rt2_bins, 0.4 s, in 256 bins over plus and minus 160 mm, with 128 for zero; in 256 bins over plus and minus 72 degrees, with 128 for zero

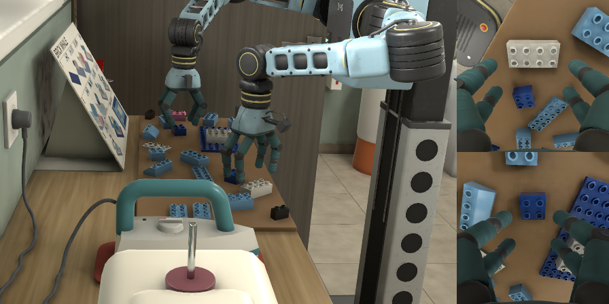R 483 -49 57, 0 0 -100, -97 -24 0, 43, tips 19 -30 131, 19 30 131, -19 30 131, -19 -30 131. L 362 317 58, 0 0 -100, 79 61 0, 76, tips 18 46 131, 19 -46 131, -19 -46 131, -19 46 131. Base. Camera 583 1559 506, -13 -94 -31, -99 12 6

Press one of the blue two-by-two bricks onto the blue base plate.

0 128 127 122 128 128 128 156 128 128 128 128 128 128 128 128 128 128 128 128 128 128 128 128 128 128 81 128 128 128 128 128 128 128 128 128 128 128 128 128 128 128
